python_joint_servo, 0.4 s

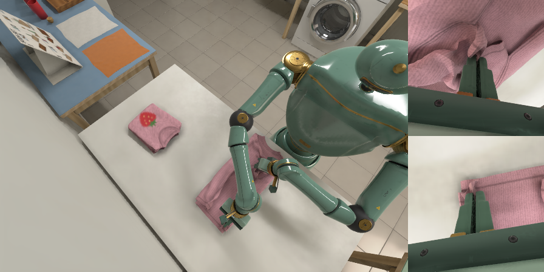R joints 92 6 -97 58 -142 73 42, 697 -36 32, 50 0 -87, 0 -100 0, 3. L joints 71 13 -77 105 -143 90 84, 408 -92 33, 0 -44 -90, 42 -82 40, 3. Torso joints 250. Base. Camera 756 -76 948, -28 -31 -91, -70 71 -2
right.servo_j([1.605, 0.103, -1.686, 1.016, -2.471, 1.277, 0.735])
right.gripper.move(0.003)
left.servo_j([1.238, 0.221, -1.352, 1.831, -2.489, 1.570, 1.464])
left.gripper.move(0.003)
torso.move(0.250)
base.move(0.000, 0.000, 0.000)

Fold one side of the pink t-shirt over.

right.servo_j([1.604, 0.133, -1.686, 1.041, -2.472, 1.271, 0.735])
right.gripper.move(0.000)
left.gripper.move(0.000)
